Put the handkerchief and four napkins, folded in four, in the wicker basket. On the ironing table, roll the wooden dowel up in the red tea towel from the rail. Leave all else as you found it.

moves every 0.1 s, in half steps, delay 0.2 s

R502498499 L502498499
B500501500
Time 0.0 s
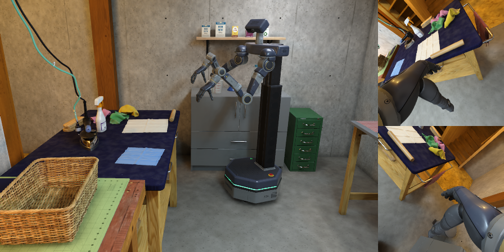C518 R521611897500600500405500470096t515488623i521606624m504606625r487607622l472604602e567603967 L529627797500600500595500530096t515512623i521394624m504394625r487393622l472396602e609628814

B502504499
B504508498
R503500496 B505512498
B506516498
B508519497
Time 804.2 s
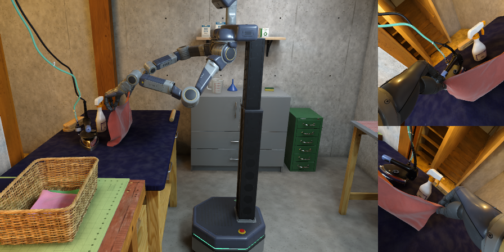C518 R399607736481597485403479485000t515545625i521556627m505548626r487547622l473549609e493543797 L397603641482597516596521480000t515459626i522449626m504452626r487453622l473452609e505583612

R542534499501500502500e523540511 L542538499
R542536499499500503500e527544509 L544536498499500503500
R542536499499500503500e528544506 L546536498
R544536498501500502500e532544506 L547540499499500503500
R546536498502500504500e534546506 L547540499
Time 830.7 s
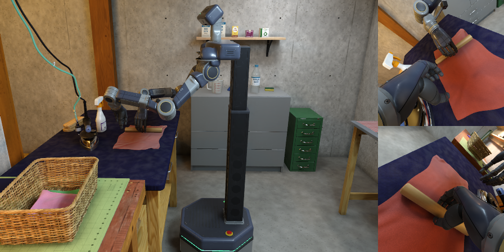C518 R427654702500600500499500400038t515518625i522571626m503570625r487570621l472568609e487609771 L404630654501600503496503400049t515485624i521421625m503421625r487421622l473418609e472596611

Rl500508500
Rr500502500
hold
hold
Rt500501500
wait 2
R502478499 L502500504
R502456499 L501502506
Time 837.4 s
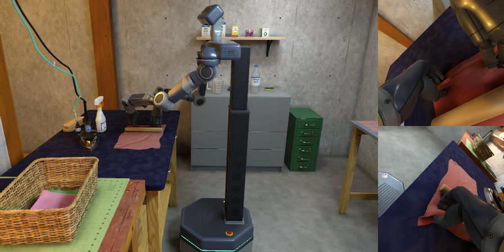C518 R450655722500600500497500400022t515525625i521562626m504561626r487564621l472567610e517619775 L409655724500600500497500400021t515472624i521435625m504437625r487437622l473435609e465595652

R502506495t501507499i500493499m500494499r500495500l500494500 Lt500495500i500504500m500505500r500506500l500505500
R502506495t501507500i500494500m500494500r500495500l500494500 L501504493t500495500i500504500m500505500r500506500l500505500
R502506495i500495500m500495500r500495500l500494500 L502504490t500495500i500504500m500505500r500506500l500505500
R502506495t500505500i500495500m500495500r500495500l500494500 Lt500495500i500504500m500505500r500506500l500505500
Rt500507500i500494499m500495500r500495500l501494500 Lt499495500i500504500m500505500r501506500l500505500
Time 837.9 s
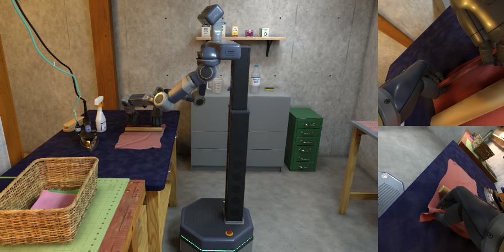C518 R450655721500600501497501400004t515534625i521553626m504552626r487555622l472557610e516619774 L408655722500600499497499400006t516464625i521442625m504446625r487447622l473443609e465595650

Rt500507500r500495500l501494500 Lt500495500i500504500m500505500l500505500
Rt501507498m500498499r500495500 Lt500494500i500504500m500505500l500505500
Rt501515495i499493497m500495497r500496500 Lt500493499i500505500
Rt502521493i499490496m500493497 Lt500497499i500506500m500501499
Li500507499
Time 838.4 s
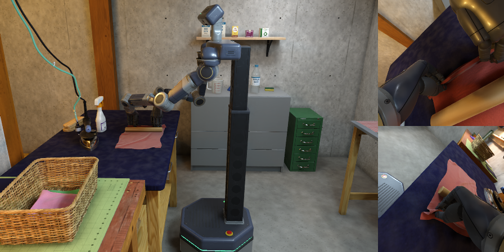C518 R450655720500600501497501400000t514535625i521548625m504549626r487548622l473550610e516619774 L409655722500600499497499400000t515462626i521445626m504451626r488453622l473451609e465595650

Lt500494498i500505499m500502499
Lt500488497i499505498m500504499
Lt501483495i499507497m501506498
Lt501480493i499509496m501506497
hold
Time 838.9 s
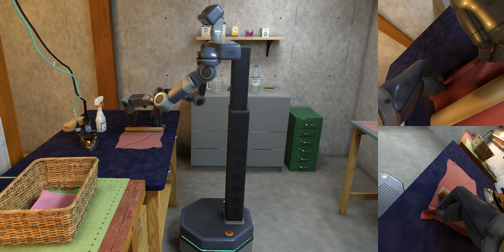C518 R450655720500600501497501400000t514536626i521548625m503548626r487547622l473549610e516619774 L409655722500600499497499400000t516461626i522447626m504451626r488453622l473451609e465595650

hold
Li498510496
R502502499 L503498496
R503490496 L502488495
R502480495 L501480493
R504476494 L503474492
R505476491 L505474491
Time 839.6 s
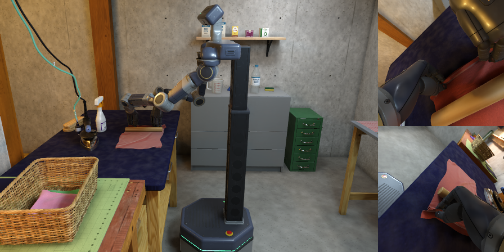C518 R450654720500600501497501400000t514536626i521548625m503547626r487547622l473549610e515619775 L408654722500600499497499400000t516460625i521446626m504451626r488453622l473451609e465596649

R505478491 L504478489e492492488
R502480490 L501480488
R500482487 L500480487
R501482484 L501482484
R502482481 L501482479
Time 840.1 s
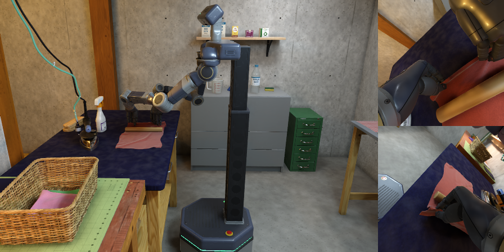C518 R450648718500600500497500400000t514536626i521548625m503547626r487547622l473549610e512618776 L408648719500600499497499400000t516460625i521446626m504451626r488453622l473451609e464595645

R503486479 L503484479
R504488476 L503488479
R502490477e482494504 L502492477
R501494479 L502494477
R501498479 L500496478
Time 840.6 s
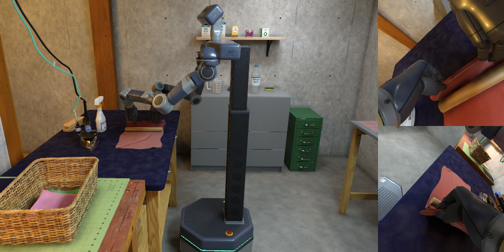C518 R450644713500600501497501400000t514536626i521548625m503547626r487547622l473549610e509617776 L408644714500600499497499400000t516460625i521446626m504451626r488453622l473451609e465596641

R502498477 L500496478
R502496477 L502496477
R502498477 L502496477
R502500481 L501498479
hold
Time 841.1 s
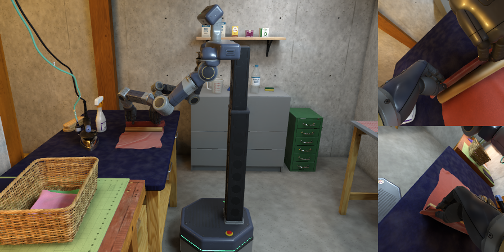C518 R449643706500600500497501400000t514536626i521548625m503547626r487547622l473549610e505616775 L408643708500600499497499400000t516460625i521446626m504451626r488453622l473451609e466598636

hold
hold
hold
R504500489504500500500 L502500490504500500500
R503500479511500499500 L501500479511500499500
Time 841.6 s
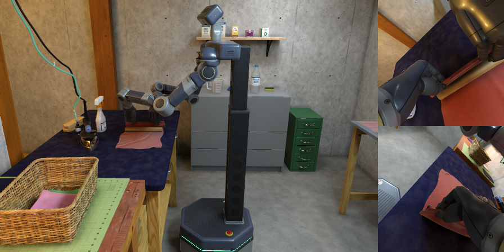C518 R449643705500600500497500400000t514536626i521548625m503547626r487547622l473549610e504616775 L408643706500600499497499400000t516460625i521446626m504451626r488453622l473451609e466598636

R501502475513500500500 L500500473513500500500
R501502475512500501500 L501502475513500500500
R503502479511500499500 L502504477513500500500
R502504481511502499500 L501502479513500500500
R502504481512502501500 L502504481513500500500
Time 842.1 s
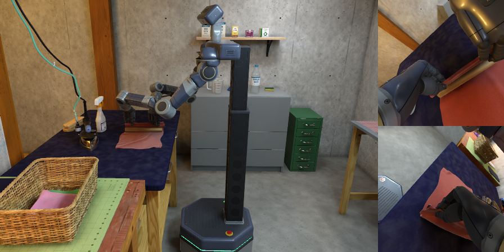C518 R449644699500599510498510401000t514536626i521548625m503547626r487547622l473549610e496613773 L408644701500600509497509400000t516460625i521446626m504451626r488453622l473451609e470602631

R502504481512500501500 L502504481513500500500
R502504481513500500500 L502504481513500498500
R503504483513500500500 L500504482513500498500
R503504483511500499500 L501504484512500501500
R501506484511500499500 L503506483512500501500
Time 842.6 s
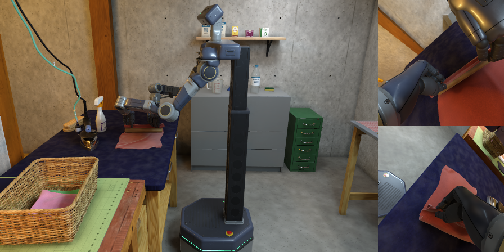C518 R449645695501597522497522403000t514536626i521548625m503547626r487547622l473549610e488610769 L408645696501598522497522403000t516460625i521446626m504451626r488453622l473451609e473605629

R502506486512500501500 L502506486513500500500
R502506486513500500500 L502506486513500500500
R504508485513500500500 L502506486511500499500
R502508486512500501500 L502508486511500499500
R501508488511500499500 L503510487513500500500
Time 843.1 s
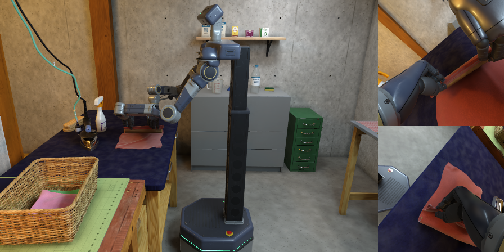C518 R449647691501594534497534406000t514536626i521548625m503547626r487547622l473549610e481606763 L408647692501594534497534406000t516460625i521446626m504451626r488453622l473451609e476607628

R502506490511500499500 L502508490513500500500
R504504494507500501500 L501504493
hold
hold
hold
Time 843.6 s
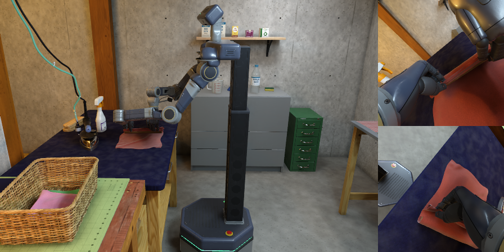C518 R449649688501591542497542409000t514536626i521548625m503547626r487547622l473549610e477605759 L408649690501591542497542410000t516460625i521446626m504451626r488453622l473451609e477607628

R502498499t502517494i499493497m501498497r500502500l499501500 L502498499t501485495i499509497m500504498r499498500l499498500
R503498496t501506497i500503500m501507499r500509501l499505500 L503498496t500497497i500500498m500495499r499491500l499494500
R502500495t501494498i500515501m500516499r499514501l498520501 Lt499509499i500490499m500485500r499484500l499484501
Rt501503499i500508501m501505500r500505500l499508500 L503500496t499501499i500499499m500495499r500494500l500494500
R502500499t501494500i500513499m500509500r500508499l501509499 Lt499510500i500492500m500491500r501491500l500492500
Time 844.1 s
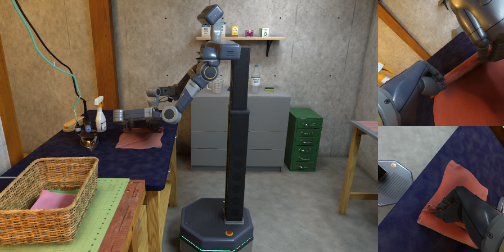C518 R449649688501591542497542409000t514536625i521549625m504551625r487552622l472552610e477604759 L408649689501591542497542409000t516460624i521445626m504448625r487448622l472448609e477607627

R502500499t500491500i500511499m501509500r501510499l501506499 L501500497t500511500i500492500m500491500r501491500l500491499
R503500496t500490500m500510500 Lt500510500m500491500
Rt500497500i500502500m500502500r500503500l500502500 L504500498t500503500i500498500m500498500r500497500l501496500
R501500497t500498500i500502500m500502500r500502500l501503500 L503500496t500502500i500498500m500498500r500498500l501497500
R501500497t500498500m500502500r500502500 L503500496t500502500r500498500l501498500
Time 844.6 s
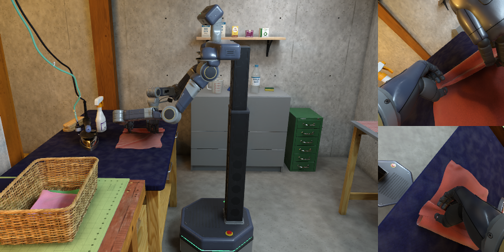C518 R449649687501591542497542409023t515528624i521566625m504566625r487566622l472567609e477604758 L407649688501591542497542409023t515472624i521434625m504434625r488434622l472433609e477607627

R501500493l500503500 L504498494l500497500
R502500490i500502500l500502500 L504498489i500498500
R503498487 L503498487m500499500
R502498486m500501500r500501500 L502500486t500501500r500499500l500499500
R501500484 L501500484e495492489
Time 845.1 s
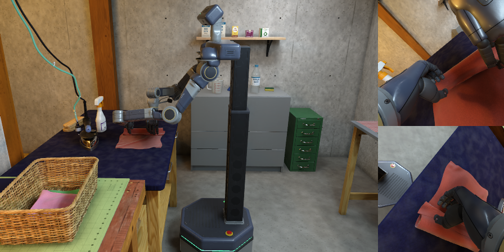C518 R449649685501591542497542409028t515525624i521568625m504568625r487569622l473571609e476604756 L408649686501591542497542409028t515474624i521432625m504432625r488431622l473429609e477607626

R502500481t500499500l500501500 L500498482m500499500
R502498481 L502498481
R502498486t500497500i500502500m500502500r500502500l500503500e488490490 L504498485t500503500i500498500m500498500r500498500l500498500
R501494488496500500500 L503494487497500499500m500498500
R502490490494500501500t500496500i500504500m500504500r500504500l500503500 L504490489493500499500t500504500i500496500m500497500r500496500l500496500
